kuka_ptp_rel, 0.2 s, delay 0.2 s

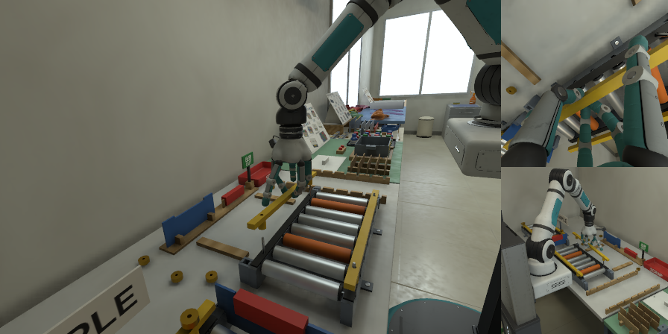R joints -31 35 101 3 42 -151, 530 293 137, 1 5 -100, -100 1 -1, 13, tips 0 -15 146, 98 -32 142, 7 13 146, -7 13 146, -91 -30 144. Torso joints 717. Base. Camera 294 873 421, 50 -81 -31, -86 -50 -8

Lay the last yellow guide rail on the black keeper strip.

PTP_REL {A1 -0.03, A2 0.25, A3 0.09, A4 0.02, A5 -0.34, A6 0.00}
GRIP(9.2)
SET_middle({middle_x 1.2, middle_y -0.1, middle_z 0.0})
SET_ring({ring_x -1.2, ring_y -0.1, ring_z 0.0})
